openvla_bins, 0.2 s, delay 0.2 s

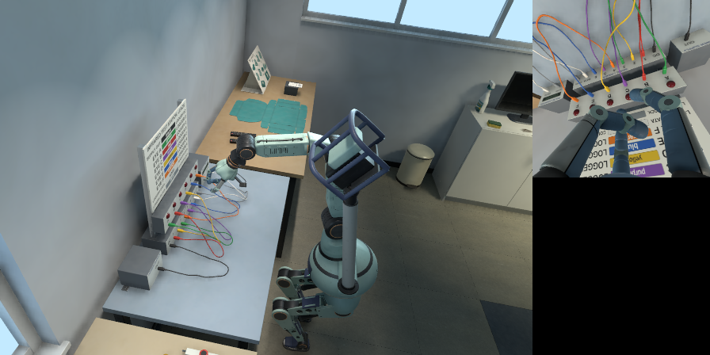R -219 34 1465, -57 59 57, -72 -3 -69, 32, tips 0 27 108, 20 11 147, -20 11 146. Base. Camera 1236, 10 -79 -61

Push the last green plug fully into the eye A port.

128 128 128 128 128 128 43 128 104 150 132 130 128 124 130 128 128 128 128
